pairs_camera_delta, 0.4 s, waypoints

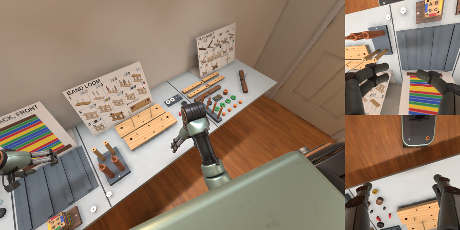R 72 133 716, 0 60 80, -92 30 -23, 126, tips 0 -75 146, 12 74 147, -12 74 147. L -459 183 534, 6 40 92, -87 46 -14, 52, tips 0 35 132, 12 -34 133, -12 -33 133. Base. Camera 787, 0 -60 -80

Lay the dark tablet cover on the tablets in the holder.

R: position x=-1 y=+0 z=+1 rotation rx=-0.1 ry=-0.1 rz=+0.0 | L: position x=-1 y=+0 z=+1 rotation rx=-0.1 ry=+0.0 rz=+0.0 grip=+1 thumb thumb_x=+0 thumb_y=+1 thumb_z=+0 index index_x=+0 index_y=+0 index_z=-1 middle middle_x=+0 middle_y=-1 middle_z=+0 | base forward=+19 left=-109 turn_left=+8.9
